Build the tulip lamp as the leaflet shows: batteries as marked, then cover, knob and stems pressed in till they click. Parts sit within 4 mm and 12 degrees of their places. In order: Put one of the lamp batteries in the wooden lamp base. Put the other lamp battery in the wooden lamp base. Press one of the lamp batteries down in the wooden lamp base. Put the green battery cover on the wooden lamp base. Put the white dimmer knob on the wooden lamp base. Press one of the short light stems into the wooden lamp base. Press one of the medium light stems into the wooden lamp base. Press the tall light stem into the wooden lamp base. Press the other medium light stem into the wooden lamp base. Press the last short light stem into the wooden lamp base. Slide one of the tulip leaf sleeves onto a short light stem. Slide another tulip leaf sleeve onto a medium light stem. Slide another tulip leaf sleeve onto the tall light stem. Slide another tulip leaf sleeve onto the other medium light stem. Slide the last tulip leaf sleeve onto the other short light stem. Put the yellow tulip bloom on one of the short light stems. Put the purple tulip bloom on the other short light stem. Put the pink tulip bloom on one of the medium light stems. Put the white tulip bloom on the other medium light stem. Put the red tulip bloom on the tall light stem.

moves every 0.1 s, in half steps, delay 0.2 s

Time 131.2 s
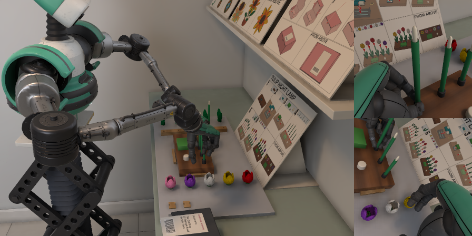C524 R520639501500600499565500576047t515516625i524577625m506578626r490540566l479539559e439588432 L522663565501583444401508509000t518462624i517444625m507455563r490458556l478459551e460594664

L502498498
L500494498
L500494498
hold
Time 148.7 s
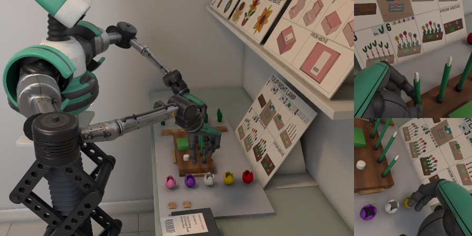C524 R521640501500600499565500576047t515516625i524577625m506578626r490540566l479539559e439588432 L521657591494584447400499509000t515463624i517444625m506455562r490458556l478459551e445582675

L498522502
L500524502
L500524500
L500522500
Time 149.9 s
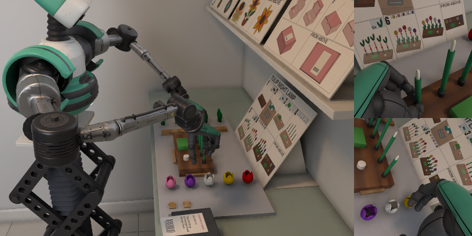C524 R521640501500600499565500576047t515516625i524577625m506578626r490540566l479539559e439588432 L520663591496584445400501509000t517463624i517445625m506455562r490458556l478459551e446585675

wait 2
Lt501494498i500505498
Lt501500500i500501500
L500496500t500501500i500499500
Lt500501500i500498500
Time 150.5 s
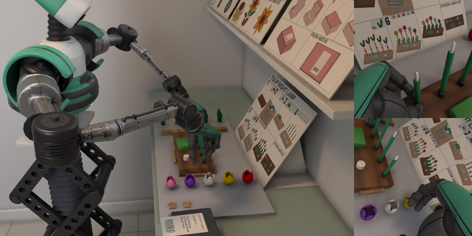C524 R521639501500600499565500576047t515516625i524577625m506578626r490540566l479539559e439588432 L520662591495584446400501509000t515464624i516444625m506455562r490458556l478459551e446585675

Lt500501500i500498500
L500500500t500502500i500497500
Lt500507500i499493500m500501504r500500503l500500502
Li499493500r500501504l500501503
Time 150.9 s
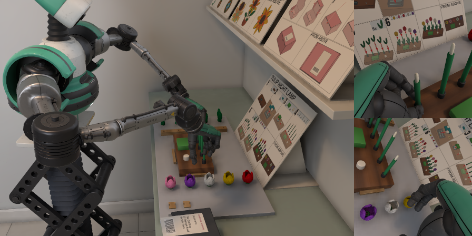C524 R521639501500600499565500576047t515516625i524577625m506578626r490540566l479539559e439588432 L521662591496584446400501509002t515466625i517442625m506455562r490458556l478459551e445585675

Lm500501508r500503504l501502506
Li499497500m500500505r500501505
Lm500500503r500501504l500500503
Lm500500502r500499503l500500502
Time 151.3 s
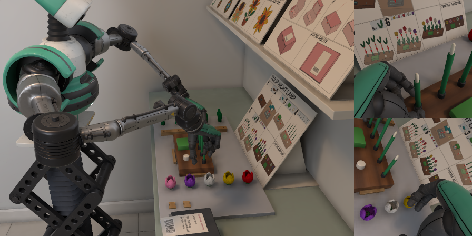C524 R521640501500600499565500576047t515516625i524577625m506578626r490540566l479539559e439588432 L521662591496584446400501509012t515473625i516435625m506457569r490460560l479460556e446585675

L499490506m500500502r500500502l500500502
L500472518m500500502r500500502
L502458526m500500502e479470512
L501458526m500500502
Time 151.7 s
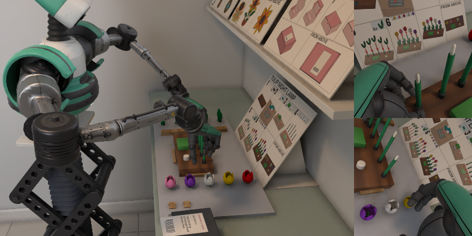C524 R521640501500600499565500576047t515516625i524577625m506578626r490540566l479539559e439588432 L521661592496584446400501509013t515473625i515433625m507457572r490460565l478460559e445584675

L502468518
hold
L500496502
hold
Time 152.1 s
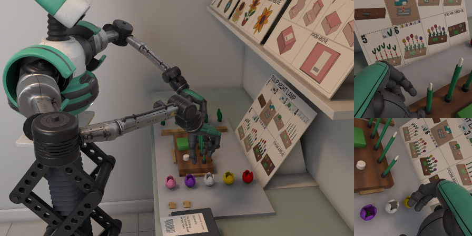C524 R521639501500600499565500576047t515516625i524577625m506578626r490540566l479539559e439588432 L521653596496584446400501509013t515473625i515433625m507457574r490460565l478460559e441580677

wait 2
Lt500504501i500494502m499500505
Lt500516502i500483503m499495523
Lt500529501i503472501m498473543
Lt500531498i505470497m497452543
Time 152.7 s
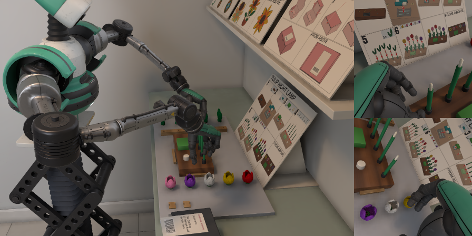C524 R521639501500600499565500576047t515516625i524577625m506578626r490540566l479539559e439588432 L521653596495584446400501509017t515475625i515429627m506457577r490460565l478460559e441580677

Lt500523496i506479496m500450525
Li506490498m503467507
Lm503481500
hold
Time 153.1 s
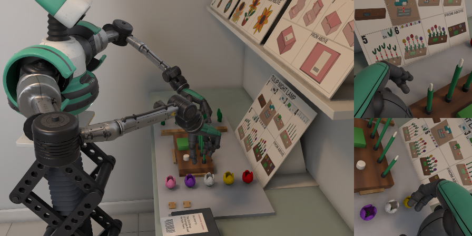C524 R521640501500600499565500576047t515516625i524577625m506578626r490540566l479539559e439588432 L521653596495584446400501509087t515507625i520397625m504413625r490460565l478460559e441580677

hold
hold
hold
hold
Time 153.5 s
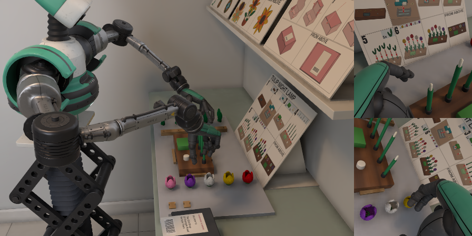C524 R521640501500600499565500576047t515516625i524577625m506578626r490540566l479539559e439588432 L521653596495584446400501509096t515512623i523396625m507394625r490460565l478460559e441580677

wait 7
L491500511502510496500t500492501i500503500m500504500
L480500522507522493500t500486501i500509500m500510500e473504509
L471502533511534489500t500485501i500510500m500512500
L464502537513540489500t500487500i500507499m500512500
L460502542515546485500t500493500i500508499m500512500
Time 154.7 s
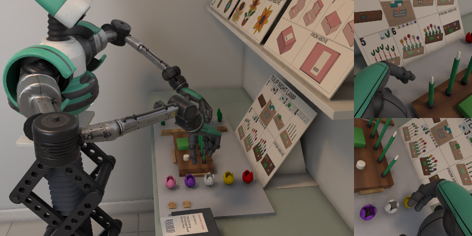C524 R521640501500600499565500576047t515516625i524577625m506578626r490540566l479539559e439588432 L518653599493586449402503519083t515501624i523404627m507401625r490460566l478460559e438580678

L453502548518552484500t500493500i500511500m500512500
L449502551520558482500t500494500i500501500m500501500
L449502553520560482500t500489500i500501500m500501500r500500499l500500499
L447502553520562482500t500499500i500503500m500503500r500500501l500501501
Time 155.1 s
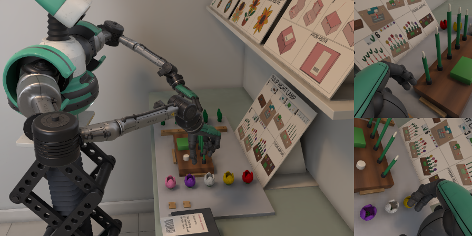C524 R521640501500600499565500576047t515516625i524577625m506578626r490540566l479539559e439588432 L510654609488592462414509550059t515490624i523416625m507416625r490460566l478460559e430581680

L445504555520562482500t500499500i500504500m500504500r499500500l501500500
L444504555520560482500t500504500i500501500m500501500r500500501l501500501
L444504555520560482500t500502500i500501500m500501500
L447504553520558484500
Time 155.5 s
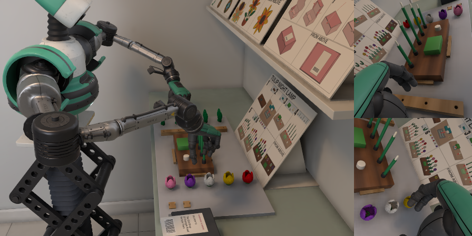C524 R521640501500600499565500576047t515516625i524577625m506578626r490540566l479539559e439588432 L499655620488597479443510582053t515486624i523417626m507418625r490460566l479461559e422581682

L449504549520556484500
L456504542517548488500
L467504531513534491500
L480502520509520495500
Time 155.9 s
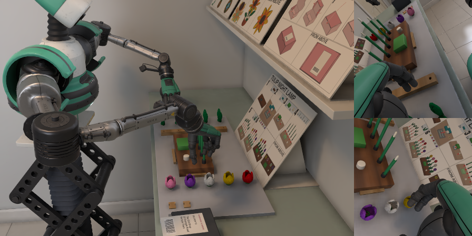C524 R521640501500600499565500576047t515516625i524577625m506578626r490540566l479539559e439588432 L489656631496600495479504598054t515488624i523418626m506419625r491460566l479461560e415581682

L491502509504510498500
hold
hold
hold
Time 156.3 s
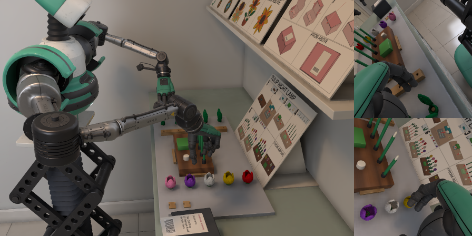C524 R521639501500600499565500576047t515516625i524577625m506578626r490540566l479539559e439588432 L485656634499600500492500600054t515488624i523418626m506419625r491460566l479461560e412581682

L500516500
L500530500500502500500
L500538500
L502532500
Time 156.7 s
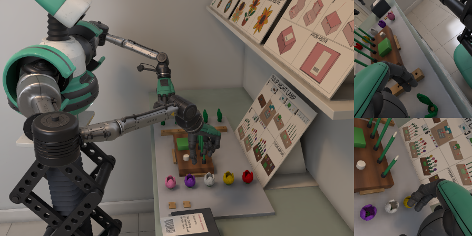C524 R521639501500600499565500576047t515516625i524577625m506578626r490540566l479539559e439588432 L485658634499600500492500600054t515488624i523418626m506419625r491460566l479461560e413581682

L500520500
hold
hold
hold
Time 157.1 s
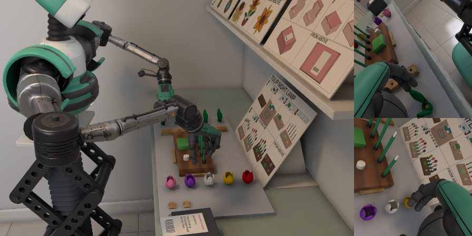C524 R521640501500600499565500576047t515516625i524577625m506578626r490540566l479539559e439588432 L486663634498600500493500600054t515488624i523418626m506419625r491460566l479461560e416581682

hold
Lt500497500i500503500m500503500
Lt500495500i500505500m500505500
Lm500505500
Lt500496500i500505500m500505500
